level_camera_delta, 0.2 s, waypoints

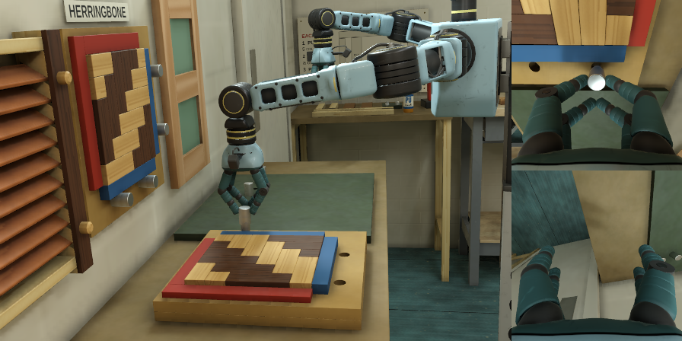R 209 213 1885, 0 100 0, -41 0 -91, 112, tips 19 -66 131, 19 66 131, -19 66 131, -19 -66 131. L -44 361 1157, 0 100 0, -98 0 20, 20, tips 18 18 130, 19 -18 131, -19 -8 127, -19 7 127. Base. Camera 462, -2 24 97, 100 7 0

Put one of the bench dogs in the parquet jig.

R500500500 L500504500500500500485t500492497i500513495m500502499r500498500
